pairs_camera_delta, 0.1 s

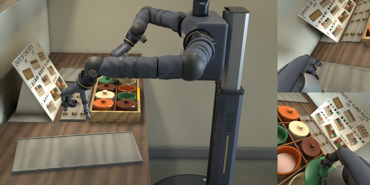R -96 -111 2012, -2 93 37, -90 14 -41, 14, tips 15 32 124, 24 61 126, 6 62 125, -10 41 57, -22 41 51. L -226 71 1466, -2 93 36, 83 22 -52, 66, tips 15 9 124, 15 -102 125, 6 -44 74, -10 -40 66, -21 -39 60. Base. Camera 762, 2 -93 -37

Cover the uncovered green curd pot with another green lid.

R: position x=+5 y=+19 z=-49 rotation rx=-0.1 ry=-0.1 rz=+0.1 grip=-14 thumb thumb_x=+2 thumb_y=+20 thumb_z=-7 index index_x=-2 index_y=-11 index_z=-3 middle middle_x=+0 middle_y=-9 middle_z=-4 ring ring_x=-1 ring_y=+1 ring_z=-1 little little_x=+0 little_y=+1 little_z=+0 | L: position x=+0 y=+0 z=+0 rotation rx=+0.1 ry=+0.0 rz=+0.0 grip=+1 thumb thumb_x=+0 thumb_y=+1 thumb_z=+0 index index_x=+0 index_y=+0 index_z=+0 middle middle_x=+0 middle_y=+0 middle_z=+0 ring ring_x=+0 ring_y=+0 ring_z=+0 little little_x=+0 little_y=+0 little_z=-1 | base forward=+0 left=+0 turn_left=+0.0
